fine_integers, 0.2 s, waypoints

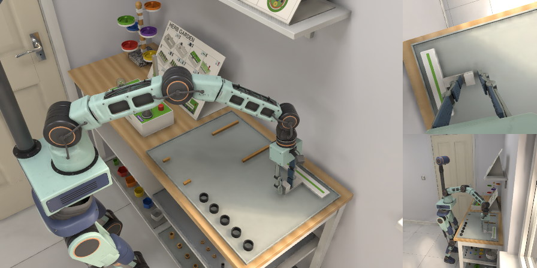R 597 -413 41, 0 -17 -99, -100 0 0, 46. Base. Camera -151 -935 1058, 44 60 -67, 80 -60 0
59667,-41326,4115,21316,-21303,1790,4635,0,0,0

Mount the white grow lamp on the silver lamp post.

59674,-41341,4045,21253,-21304,1792,0,-5,-2,0
